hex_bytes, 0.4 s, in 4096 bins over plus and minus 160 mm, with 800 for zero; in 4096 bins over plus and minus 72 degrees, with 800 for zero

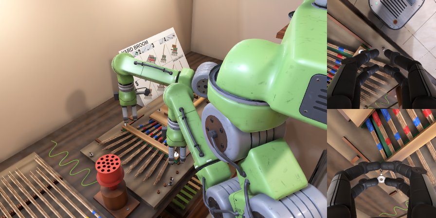R -153 661 819, 0 100 0, 18 0 -98, 0, tips 18 -8 130, 18 5 130, -18 13 131, -18 -14 131. L 33 651 588, 0 100 0, -2 0 -100, 9, tips 18 12 147, 18 -13 147, -18 -12 146, -18 13 147. Base. Camera 748, -1 60 80, 100 2 0

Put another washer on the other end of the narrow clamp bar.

8078077FE800800800FEE8008008008008008008008008008008008007DF86B7F98028056FCEDE800800800800800800800800800800800800800800800
